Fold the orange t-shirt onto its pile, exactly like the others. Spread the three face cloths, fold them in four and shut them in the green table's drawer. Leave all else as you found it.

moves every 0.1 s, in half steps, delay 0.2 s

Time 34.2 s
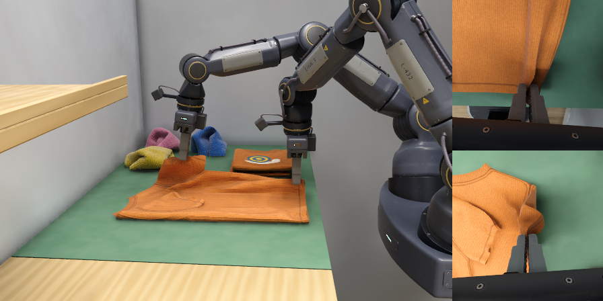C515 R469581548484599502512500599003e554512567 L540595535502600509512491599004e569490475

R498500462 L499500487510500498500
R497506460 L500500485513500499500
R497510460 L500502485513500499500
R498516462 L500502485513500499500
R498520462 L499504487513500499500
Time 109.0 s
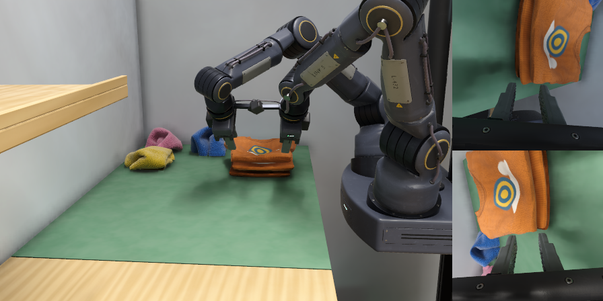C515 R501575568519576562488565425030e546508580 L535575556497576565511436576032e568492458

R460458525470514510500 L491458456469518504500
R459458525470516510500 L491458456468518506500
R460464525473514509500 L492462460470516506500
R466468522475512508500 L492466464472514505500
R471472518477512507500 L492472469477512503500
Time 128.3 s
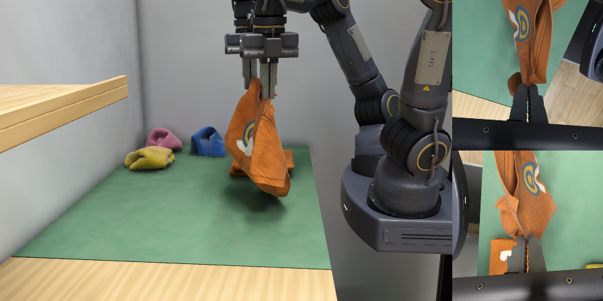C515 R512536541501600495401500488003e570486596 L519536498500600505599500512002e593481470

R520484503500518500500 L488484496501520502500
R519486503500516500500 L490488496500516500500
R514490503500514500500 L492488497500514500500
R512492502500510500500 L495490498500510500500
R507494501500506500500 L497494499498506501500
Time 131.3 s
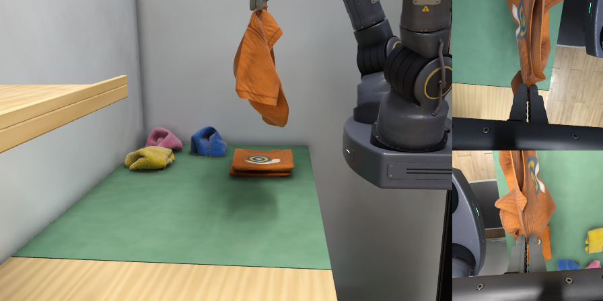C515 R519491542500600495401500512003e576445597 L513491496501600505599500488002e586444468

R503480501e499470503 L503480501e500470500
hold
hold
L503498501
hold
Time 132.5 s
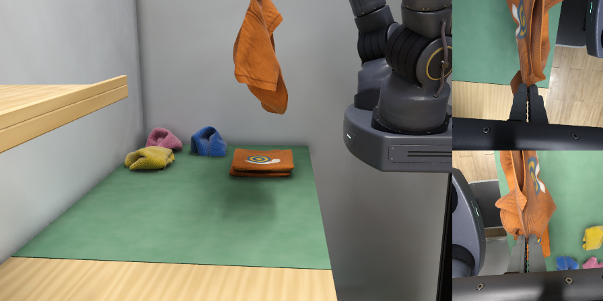C515 R519485542500600495401500512003e576436597 L513485496501600505599500488002e586436468

R502498504 L503498503
R503498507 L502498506 B500502500
R502498510 L502498510 B499503500
R502498510 L503498512 B499505500
R503498514 L503498514 B499507500
R501498519 L502498516 B499508500
R499500520 L501498519 B498509500
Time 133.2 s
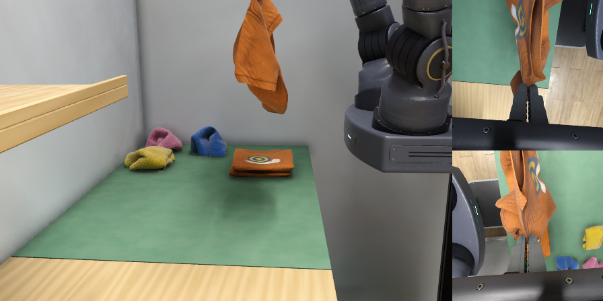C515 R519485542500600495401500512003e577436597 L513485496501600505599500488002e586436466

R502498525 L502498525 B498511500
R502498527 L502498527 B498512499
R502498527 L500500528 B498513500
R501500530 L499498530 B497514500
R502498532 L501498530 B497515500
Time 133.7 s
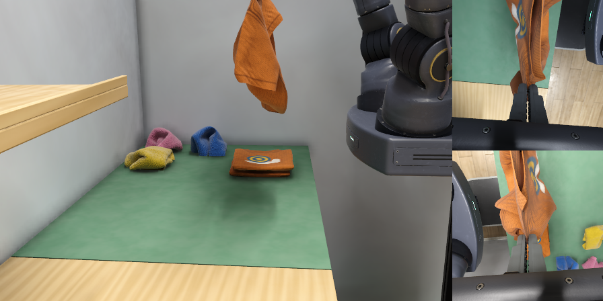C515 R519485542500600495401500512003e579436595 L513485497501600505599500488002e583437461

R501498534 L503498533 B497516500
R501498534 L501498534 B497516500
R501498534 L499498535 B497516499
R501498534 L502498536 B497516499
R501498534 L501498534 B497516500
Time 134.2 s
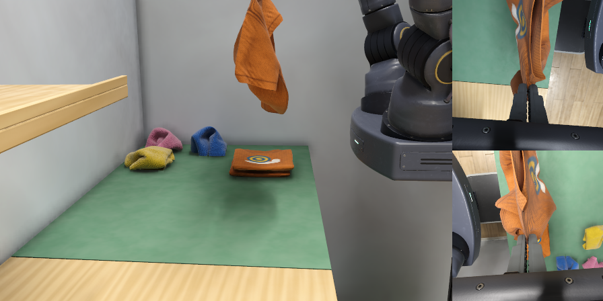C515 R519485542500600495401500512003e582435592 L513485497501600505599500488002e579438453

R502498536 L501498534 B497517500
R500498537 L501498534 B497517500
R500498532 L500500532 B497516500
R502500532 L502500532 B497515500
R502498532 L502498532 B498515500
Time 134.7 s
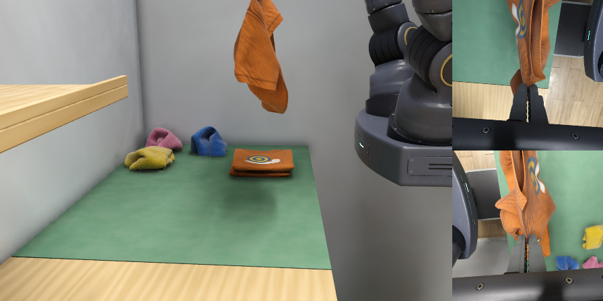C515 R519485543500600495401500512003e585435587 L513485497501600505599500488002e573439446

R501498530 L501498530 B498514500
R499498524 L500500526 B498512500
R502498525 L502498525 B498511499
R503498523 L502496521 B498510500
R501500519 L503498518 B498509500
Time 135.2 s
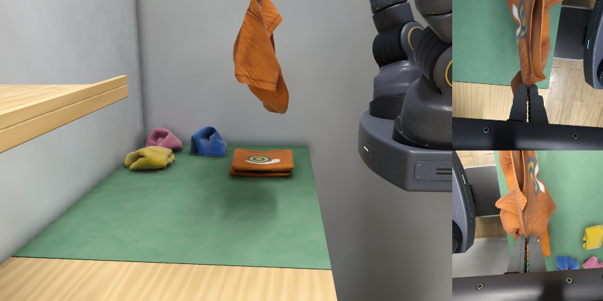C515 R519485543500600495401500512003e588435583 L513485497501600505599500488002e568440441

R502500514 L502500514 B498508500
R503498512 L502500510 B499506500
R502498510 L502500510 B500504500
hold
R502498504 L502498504 B500501500
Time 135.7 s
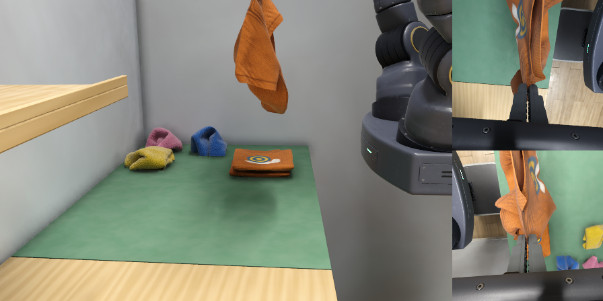C515 R519485543500600495401500512003e589434580 L513485497501600505599500488002e566441438

hold
R504498500
hold
hold
hold
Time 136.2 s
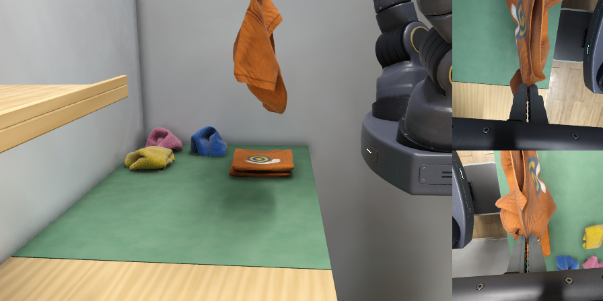C515 R519485543500600495401500512003e590434579 L513485497501600505599500488002e565441438

R502502499 L502502499
R502510499e497510499 L503510501e498512501
R503520501e500524500 L503520501e498524501
R503532501e500536500 L504532498e498538501
R503540501e500542500 L504542498e500542500
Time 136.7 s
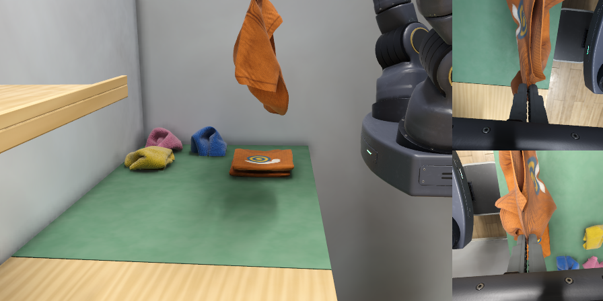C515 R519487543500600495401500512003e589435579 L513486497501600505599500488002e565441438

R504550498e498544501 L502550499e500544500
R504554498e498544501 L503552501e500544500
R503546501e500542500 L503546501e497544499
R503542501e500542500 L502542499e497544499
R502536499e497542499 L502538499e498542501
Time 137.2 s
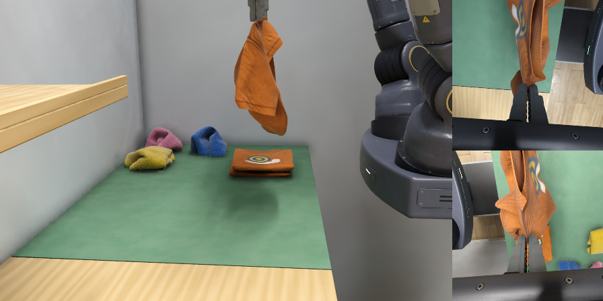C515 R519499543500600495401500512003e590446580 L513499497501600505599500488002e565452438

R502538499e497542499 L502538499e500542500
R503540501e497542499 L503540501e498542501
R503542501e500542500 L503542501e498542501
R503538501e500542500 L503540501e498542501
R502538499e497542499 L502538499e500542500
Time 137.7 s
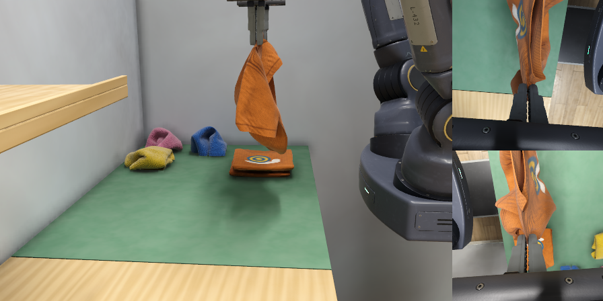C515 R519510543500600495401500512003e590457580 L513510497501600505599500488002e565463438

R502538499e497542499 L502538499e500542500
R502540499e498542501 L502540499e500542500
R503540501e500542500 L502540499e498542501
R503540501e500542500 L503540501e498542501
R502540499e499542498 L503538501e498542501
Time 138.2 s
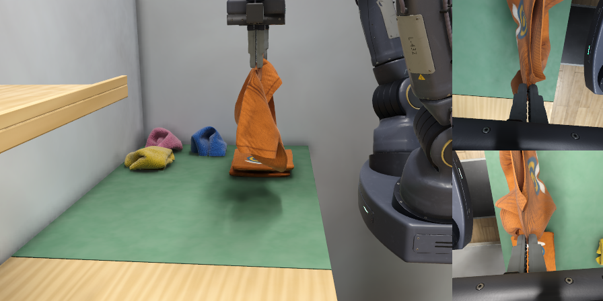C515 R519521543500600495401500512003e590468580 L513521497501600505599500488002e565474438

R502536499e497542499 L502534499e498542501
R502528499e497544499 L504530498e498544501
R503516501e499528498 L502518499e498528501
L503506501
hold
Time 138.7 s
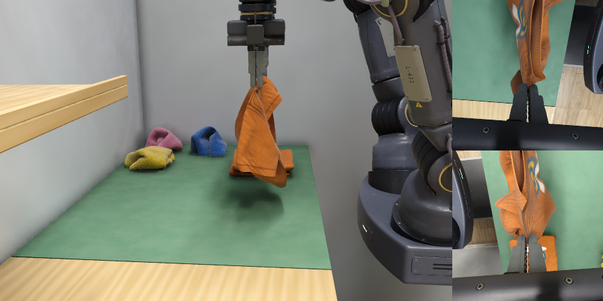C515 R519531543500600495401500512003e589479580 L513531497501600505599500488002e565486438

hold
hold
hold
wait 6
R496514500 L497514499
R489530500 L491532499
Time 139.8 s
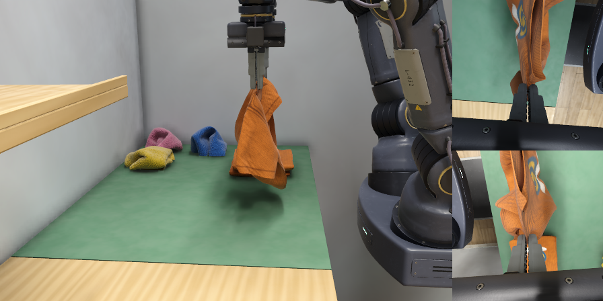C515 R519531543500600495401500512003e590481579 L513531497501600505599500488002e565487438

R483544500 L483546500
R482550503 L481550501
R479552502 L481552501
R478550500 L479552502
R477548501 L477548501
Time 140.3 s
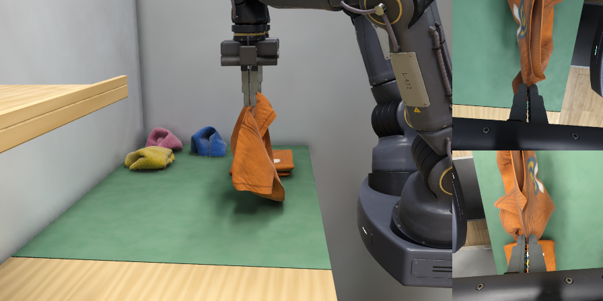C515 R515541543500600495401501512003e587481579 L509541497501600505599500488002e563488438

R476544503499500503500 L475544502
R473540502 L473540502501500502500
R471538503501500502500 L471538503
R467536503501500502500 L468538502501500502500
R465536503 L465538503502500504500
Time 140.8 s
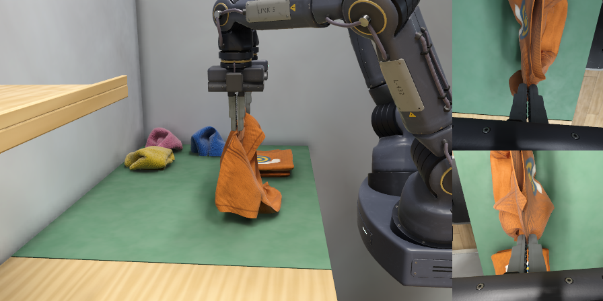C515 R508554544499600495401500512003e580483578 L502553498500600505599500488002e557491438

R463536504500500504500 L465534503
R463534504 L463534504502500504500
R463532504 L460532503
R461532505502500504500 L460532503500500504500
R458534504 L458532504
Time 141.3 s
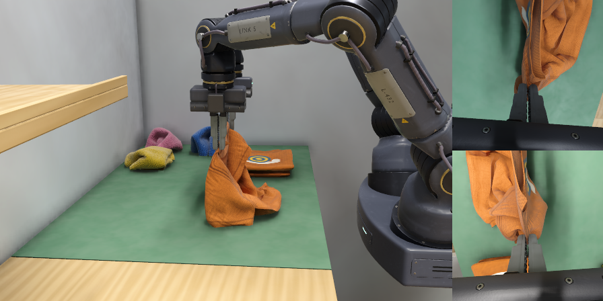C515 R498563545497600495401498512003e571487576 L492564499498600506599502488002e549496440

R460532503500500504500 L461532505500500504500e466528507
R458532504500502504500 L459532506500500504500
R459530506500502506500 L459532506502500504500
R461530505 L459530506502500506500
R459530506500500504500 L458530504500500506500
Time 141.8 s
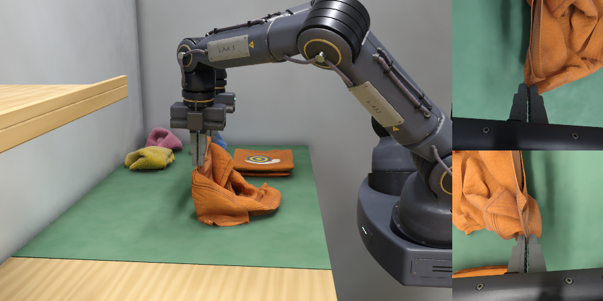C515 R486573546495600496401495512003e562493573 L481573500496600506599505488002e540503443

R459530506500500504500 L461530505500502504500
R459530506500500506500 L459530506500502504500
R459530506500500506500 L459530506500500506500
R461528505500500506500 L461528505500500506500
R459528506500500506500 L459526506501500508500
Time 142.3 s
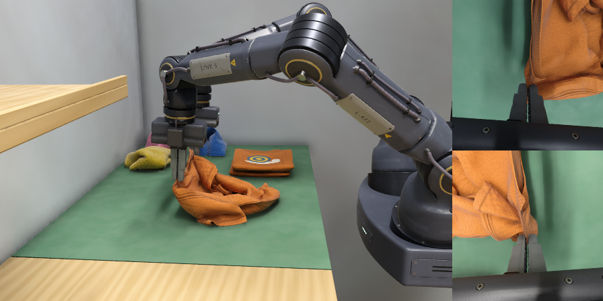C515 R475581547491599496401491512003e553499572 L469581501492599506599509488002e533509446

R457528506501500508500 L457526505
R457528506501500508500 L457528505500500506500
R458526504501500508500 L459528506501500508500
R457528505501500508500 L457528506501500508500
R457528506501500508500 L457528505501500508500
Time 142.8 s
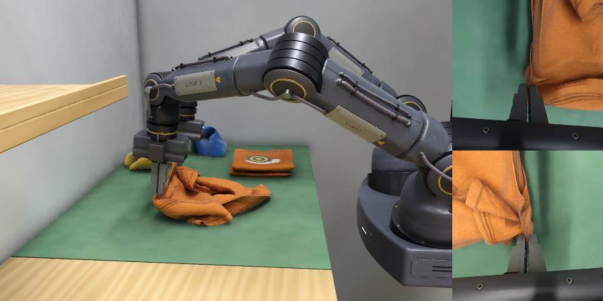C515 R463589549485599496402486512003e546507570 L458589503487599507598514488002e527517451

R453530506501502508500 L453528506502500510500
R450530505502500510500 L451528507502500510500
R455526505502500510500 L455526505502500510500
R465520505501500508500 L467522503499500509500
R482510503 L483510500
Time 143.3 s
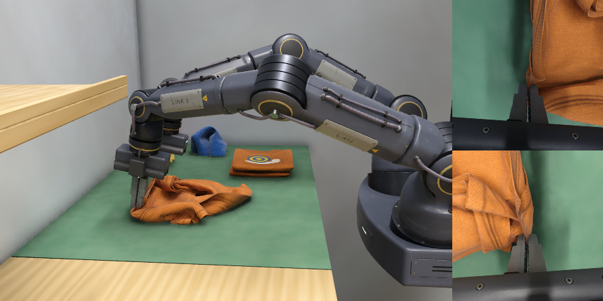C515 R450597550478598498403479511003e538518567 L445597504480598508597521488002e522525456

hold
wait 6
R502500499500500500510
hold
R500498500
R500498500499500503521
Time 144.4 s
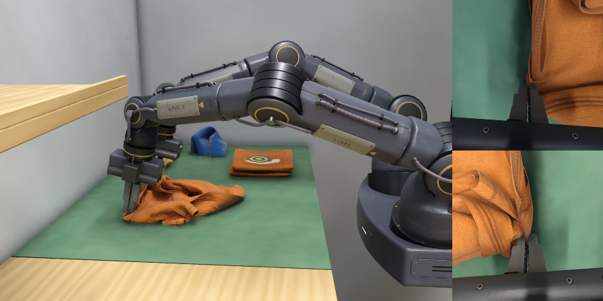C515 R447599550476597498404476511003e536522567 L441599505477597508596524488002e521529458

R500496500
R501494502500500500508
R503490501
R503486501
R505474502502502499500
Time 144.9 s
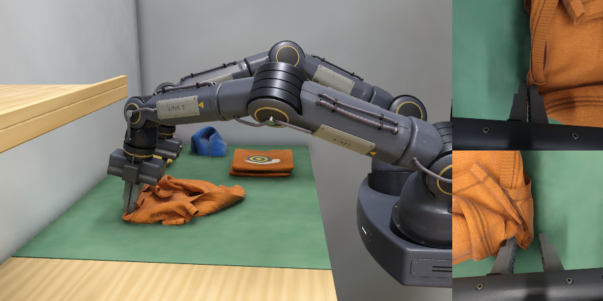C515 R446599551475597498404476511031e536522567 L441599505477597508596524488002e521529458

R509462505
R511450506504502498500
R516442507507500495504
R519440503506500493500
R523444499506502493508
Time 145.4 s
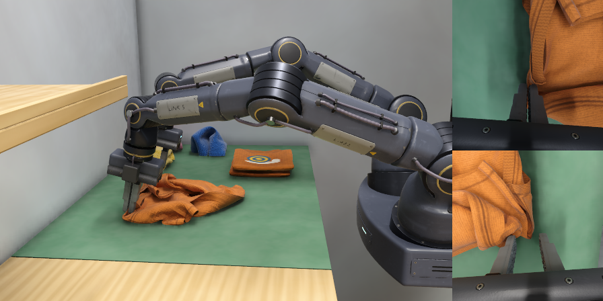C515 R448591552476597499404477512031e537519566 L441599505477597508596524488002e521529458

R533444495508502493500 L501500502
R544440491510502492509
R554440489509502490500
R563438485508500488505
R570436482510500487500
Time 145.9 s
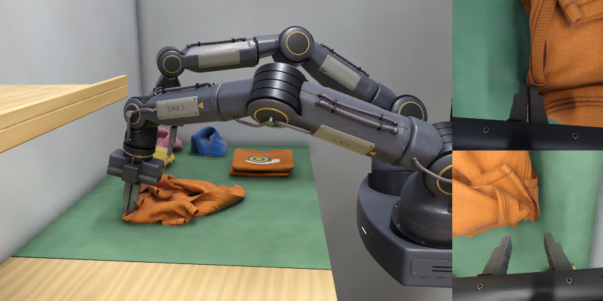C515 R455576551483598506402482512044e542512564 L441599505477597508596524488002e520529459

R572438481510502487505
R572440481510502487500
R570444482508502488504 L502498499
R565450484508500488500
R559456485506500489500
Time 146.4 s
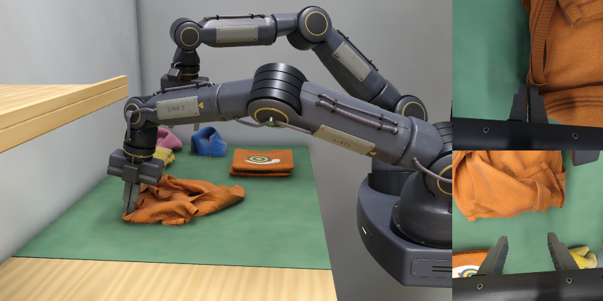C515 R472560546493599515401491512054e551501561 L441599505477597508596524488002e520529459

R547466488505500491500
R535474490504502494500
R520484496
R508494499501500497503
hold
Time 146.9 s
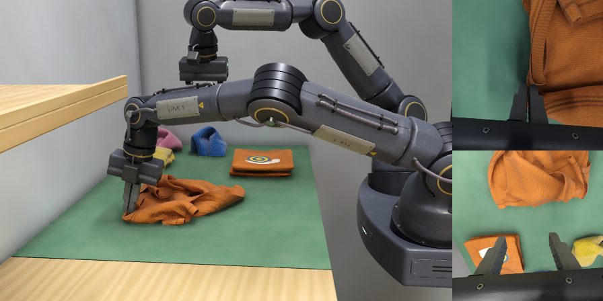C515 R485549543501598520401499512058e558495559 L441599505477597508596524488002e520529459

hold
hold
hold
hold
R501500502500498500500 L503498501500500500510
R501500502498494501495 L503496501500500500508
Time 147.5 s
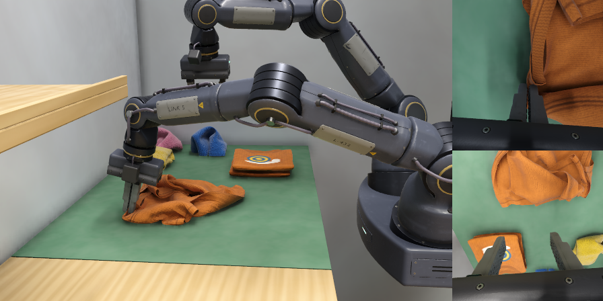C515 R486549543502598521401500512061e558495559 L441599505477597508596524488002e520529459

R501500502498490501500
R501498502498490501493 L500496500501500502507
R498500501497488499500 L500496500
R498500501496484500497 L500496500500500500518
R496504502496478500500 L498494501
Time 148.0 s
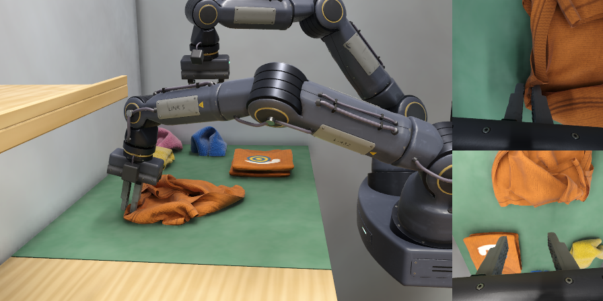C515 R486549543501598520400500505054e559494560 L441599505476597508596525488010e520529458

R493506503496476502500 L499492503500500500521
R489508505496474500500 L501486502
R489510505494472500495 L503478501
R486514503493470499500 L506462500
R486518503493470499500 L511450500
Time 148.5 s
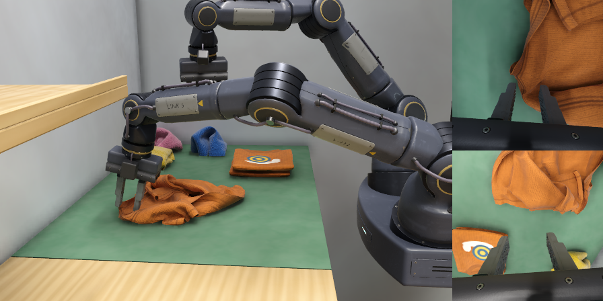C515 R483551543498599515401500484046e558495562 L441597505477597508596524489031e520529459

R484520502493468499500 L513444501e509482496
R483522505495470498500 L515446500500500500503
R483522505495470498500 L517454500
R483520505495472498497 L522464500499498498500
R483518505496474500500 L529474501500492496500
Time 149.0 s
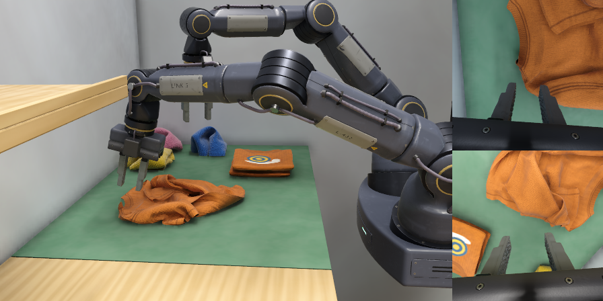C515 R478556544496600509410501457046e555497566 L443584505476597508596525489031e523523458

R482520503497476499500 L536478503501486493500
R482520503497476497500 L542480502502480488500
R482518503497478497500 L547480505501476487500
R482520503495478498500 L552482507501470487500
R484520502497478497500 L555484508503468486500
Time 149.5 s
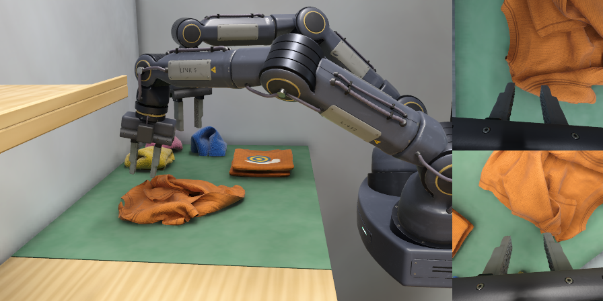C515 R473562545497600504422501437043e550502567 L452578505482598506598518500034e526517457

R483518505497478499500 L556486505503466486500
R484520502497478499497 L556488505502466484500
R484518504497478499500 L557488507503466486500
R486520503499480498500 L553490509502468488500
R486518503499480498500 L551494509501472491500
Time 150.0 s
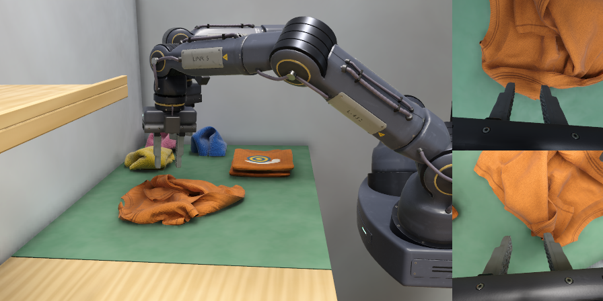C515 R468567546499600501437500422043e545509568 L466574507493600505595505530034e531511456

R488520503497480499500 L547496509501474493500e511486491
R490520502498478501500 L545500510501476497500e513486488
R490520502500478500500 L543502511499478498500
R490522502500478500500 L544504512500478500500
R491524504500478500500 L544506512502476499500
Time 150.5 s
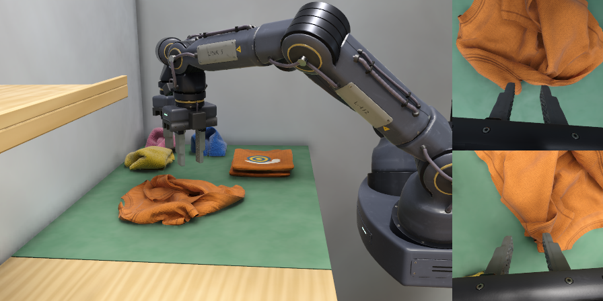C515 R464573547500600500453500412040e540514567 L478574510497600505585500553034e536505453

R491524504501478502500 L542508513502476499500
R492524501501476502500 L540508514500478500500
R492522501500478500500 L540508514500480500500
R494520502500480500500 L538508513500480500500
R494518502500482500500 L532508511500482500500
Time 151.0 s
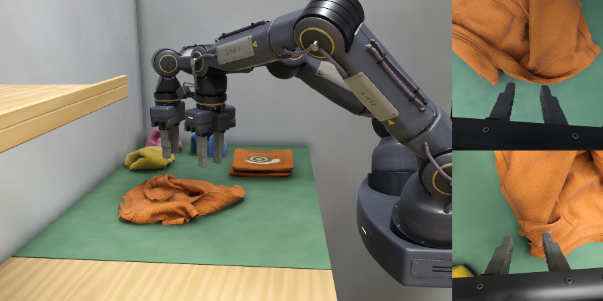C515 R461579548500600500473500404040e538519567 L489576513496600504572500570034e541500453

R496516502500484500500 L531508511500486500500
R496514502500488500500 L525506509500488500500
R498508501501492502500 L517504506500490500500
R500504500
R500500500498498501500
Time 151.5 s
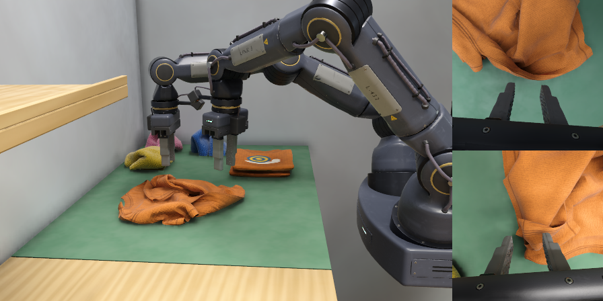C515 R459584548501600500487500401040e535523566 L496578516496600504561500579034e544497454

hold
R503498501500500500500
hold
hold
R504498498
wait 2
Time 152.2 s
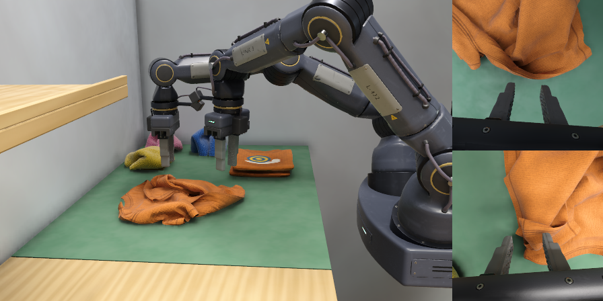C515 R459584548500600500488500401040e535524567 L497578516496600504560500580034e544496454

hold
R503514501
R504530505
R505540507
R502540506
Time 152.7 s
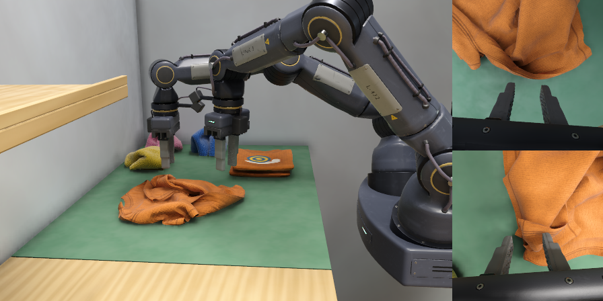C515 R459587548500600500488500401040e535523567 L497578516496600504560500580034e544496454

R501540502
R503536501
R503520501
hold
R502498499
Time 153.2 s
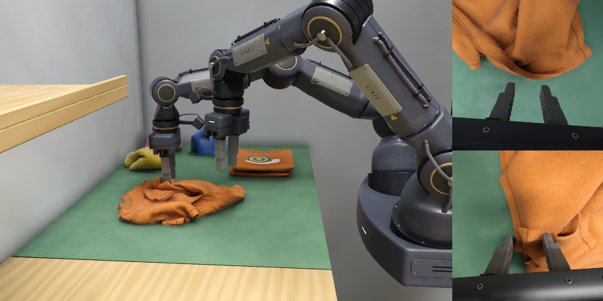C515 R459597549500600500488500401040e534526569 L497578516496600504560500580034e544496454

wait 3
R502500499501500502493
hold
R503498501500500500500
hold
hold
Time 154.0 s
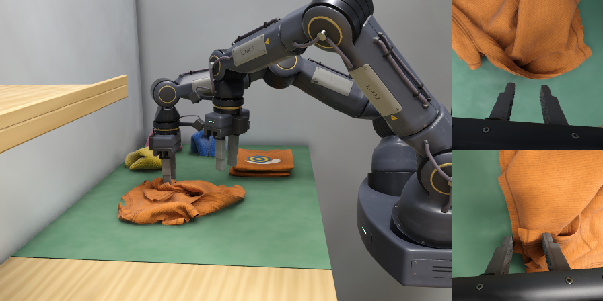C515 R459597549500600500488500401040e534526569 L497578516496600504560500580034e544496454

hold
R502500499500500500492
hold
hold
hold
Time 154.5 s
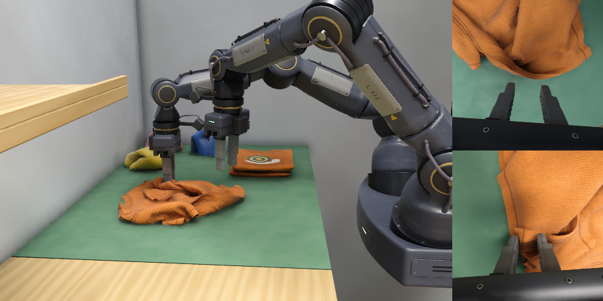C515 R459597549500600500488500401026e534526569 L497578516496600504560500580034e544496454

R502498499501500502490
hold
R502498499500500500500
hold
R502500499500500500494
hold
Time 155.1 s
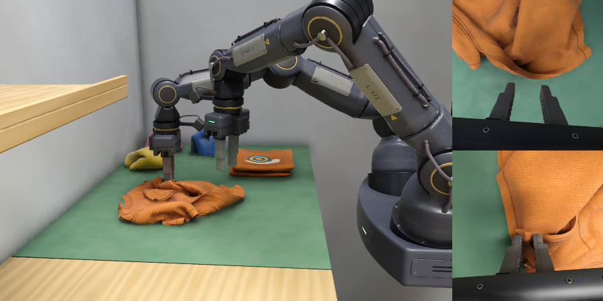C515 R459597549500600500488500401016e534526569 L497578516496600504560500580034e544496454

hold
hold
R503498501500500500497
hold
hold
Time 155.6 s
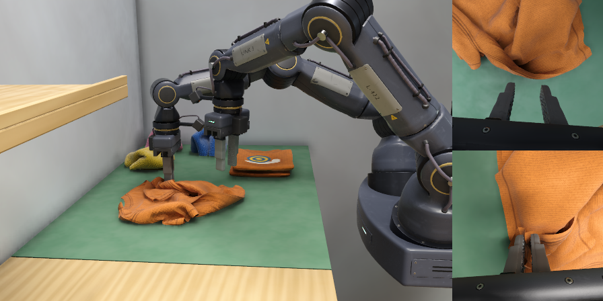C515 R459597549500600500488500401004e534526569 L497578516496600504560500580034e544496454

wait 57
R505482502 L504500505500498500500
R509466505 L504500509498494501500
R510452509 L505502513498490501500
R512452513 L506502515500490500500
R513456516 L505504517500490500500
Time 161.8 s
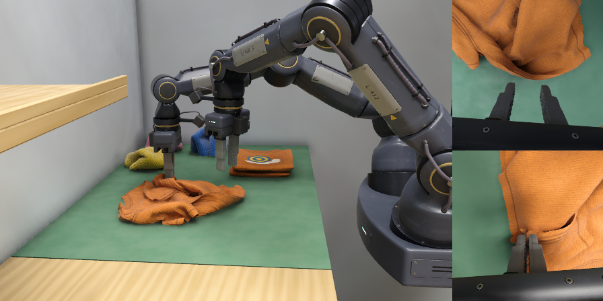C515 R460594549500600500488500401004e535524570 L497579517496600503558500581034e544496455

R516464519500502500500 L506504519500488500500
R522472523502506499500 L507504523500486500500
R526472528502510499500 L509504529500484500500
R529474536500512500500 L509506533500484500500
R534476540500516500500 L511506537500484500500
